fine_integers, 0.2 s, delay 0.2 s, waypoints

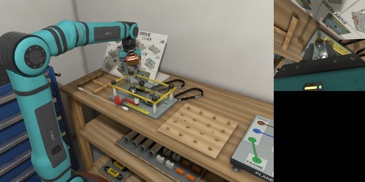R 623 -47 101, 0 -1 -100, 58 -81 0, 39. Camera -297 -589 612, 75 42 -51, 46 -89 -5
62276,-4653,10058,29870,9561,-10,3915

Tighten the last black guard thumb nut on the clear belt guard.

62211,-4704,10118,20762,23540,4,3914
